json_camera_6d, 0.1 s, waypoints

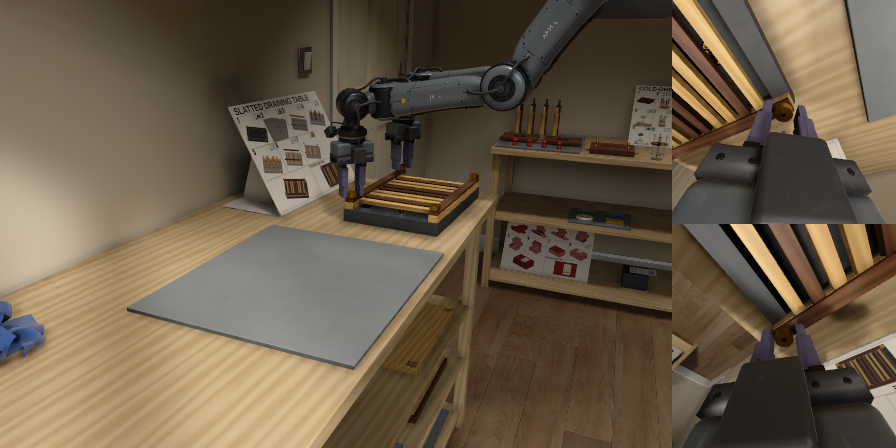R 191 -173 1717, 0 95 33, -80 19 -57, 33. L 37 -81 1440, -1 94 33, -91 14 -40, 33. Base. Camera 469, 0 -95 -32
{"right": {"position": [0.191, -0.173, 1.717], "rotation": [0.600, 0.263, -0.755, -0.800, 0.192, -0.569], "gripper": 0.033}, "left": {"position": [0.037, -0.081, 1.440], "rotation": [0.424, 0.303, -0.854, -0.906, 0.136, -0.402], "gripper": 0.033}, "base": [0.000, 0.000, 0.000]}

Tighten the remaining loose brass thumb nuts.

{"right": {"position": [0.191, -0.175, 1.718], "rotation": [0.772, 0.208, -0.601, -0.636, 0.249, -0.730], "gripper": 0.033}, "left": {"position": [0.037, -0.081, 1.440], "rotation": [0.625, 0.254, -0.738, -0.780, 0.196, -0.594], "gripper": 0.033}, "base": [0.000, 0.000, 0.000]}
